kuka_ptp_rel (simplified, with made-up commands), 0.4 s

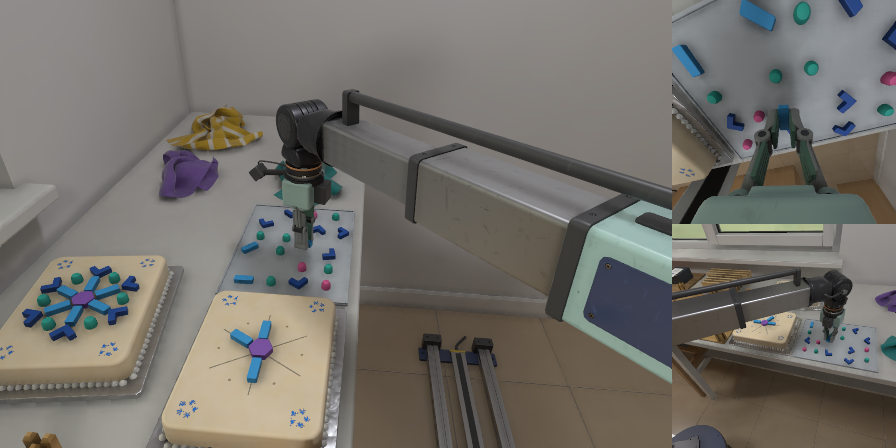R joints -4 86 168 168 0 -86 -35, 842 59 49, 0 0 -100, 63 -78 0, 12. Torso joints 698. Base. Camera 208 379 538, 72 -44 -54, -51 -86 3

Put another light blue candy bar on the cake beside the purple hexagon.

PTP_REL {A1 -3.64, A2 2.11, A3 -30.3, A4 -30.3, A5 -0.01, A6 -2.07, A7 7.63}
GRIP(9.6)
